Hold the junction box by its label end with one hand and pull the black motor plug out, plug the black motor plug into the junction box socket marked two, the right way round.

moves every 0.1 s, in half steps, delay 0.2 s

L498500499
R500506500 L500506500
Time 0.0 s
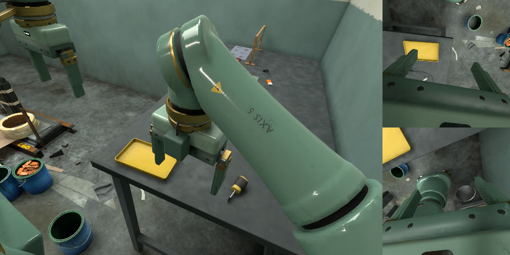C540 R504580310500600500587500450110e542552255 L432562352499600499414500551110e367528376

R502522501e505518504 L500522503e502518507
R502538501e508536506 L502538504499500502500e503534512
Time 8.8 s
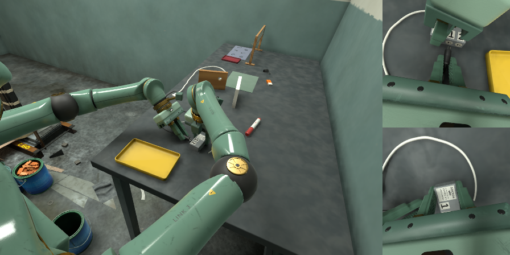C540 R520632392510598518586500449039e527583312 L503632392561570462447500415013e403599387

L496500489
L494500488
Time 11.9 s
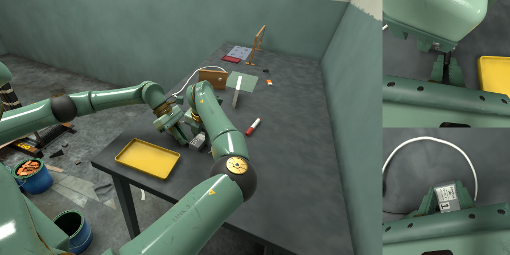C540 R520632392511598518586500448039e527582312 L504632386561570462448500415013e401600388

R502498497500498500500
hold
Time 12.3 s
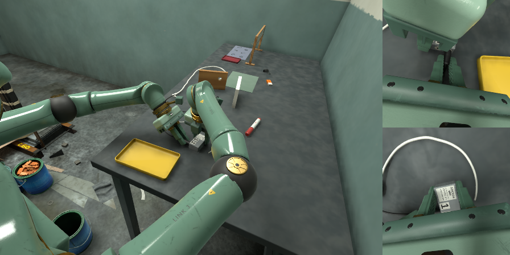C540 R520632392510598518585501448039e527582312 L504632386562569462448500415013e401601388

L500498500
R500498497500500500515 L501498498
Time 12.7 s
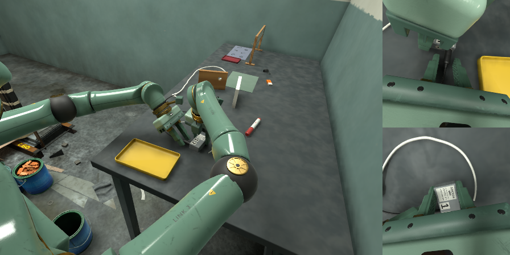C540 R520632392510598518586500448044e527582312 L505632386562570463449500414029e401601388

hold
R498496499
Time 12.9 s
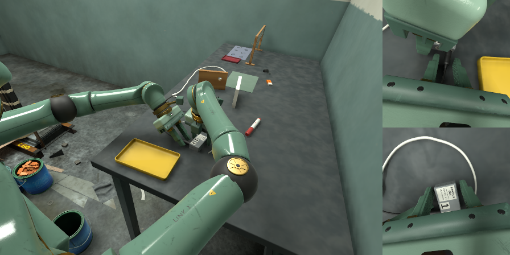C540 R520632392510598518586501448054e527582312 L505632386561570463449500414029e401601388

R498486496 L492490504
R497470495e501492496 L483478509500500500503
R496448492 L473462515
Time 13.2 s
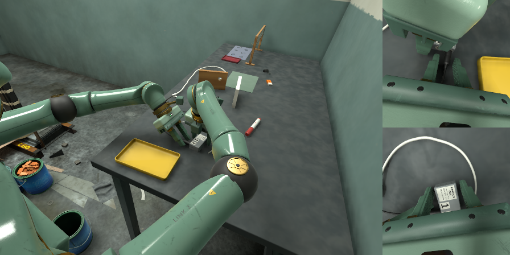C540 R520631392510598518586501448054e527582311 L504631386561570463449500414029e401600388

R495432491501500498505 L466448517498500499506
R495418493 L462432519
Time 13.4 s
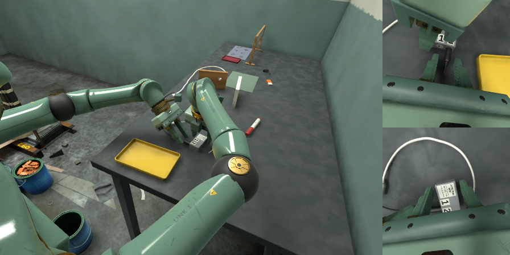C540 R520626391510598518586501448054e527580311 L502628388561570463449500414032e399598389

R497412495 L464424520
R498430496 L473438515
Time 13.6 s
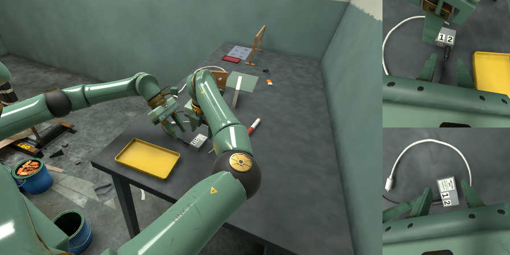C540 R519618390511598519586500448059e527575311 L498621390562569463449500414038e395595391

R500456497 L484460508
R498480499 L493482502
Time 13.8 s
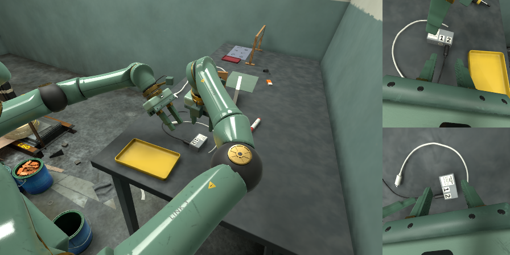C540 R519611390511598519586500448059e526572311 L495615392562569463449500414038e394593392

L497494500500500500503
L498498499
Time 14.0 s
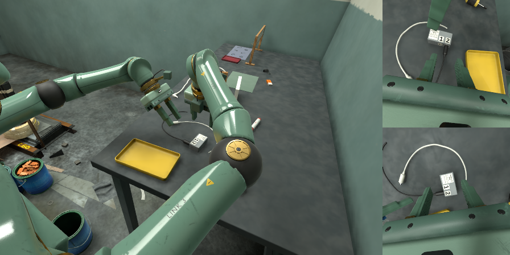C540 R519608390511598518586500448059e525569311 L494612393562569463449499414038e393590392

hold
hold
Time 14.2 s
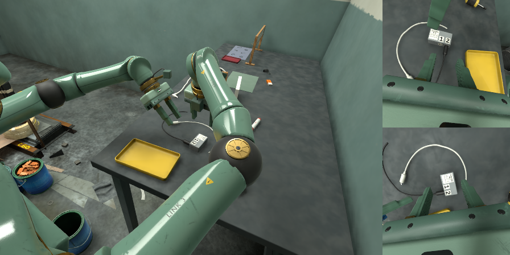C540 R519608390511598518586500448059e525569311 L494612393562569463449499414041e392590392

hold
hold
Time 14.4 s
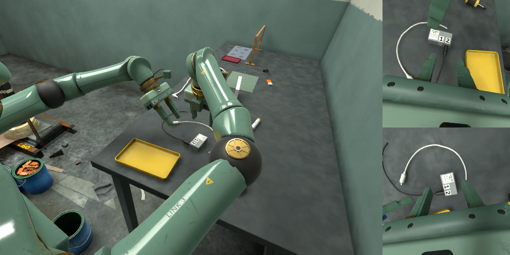C540 R519608390511598518586500448059e525569311 L494612393562569463449499414041e392590392

hold
hold
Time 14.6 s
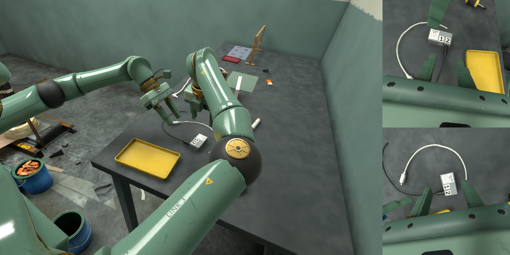C540 R519608390511598518586500448059e525569311 L494612393562569463449499414041e392590392

hold
hold
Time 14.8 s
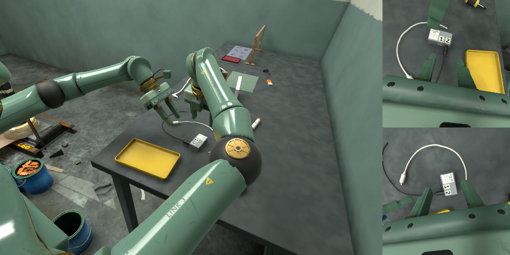C540 R519608390511598518586500448059e525569311 L494612393562569463449499414041e392590392

hold
hold
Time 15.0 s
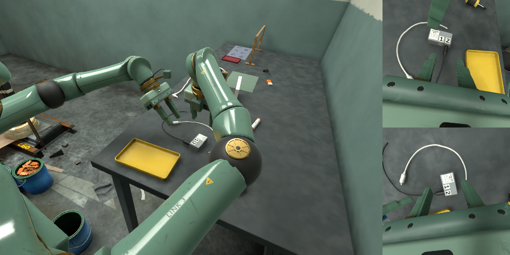C540 R519608390511598518586500448059e525569311 L494612393562569463449499414041e392590392

done
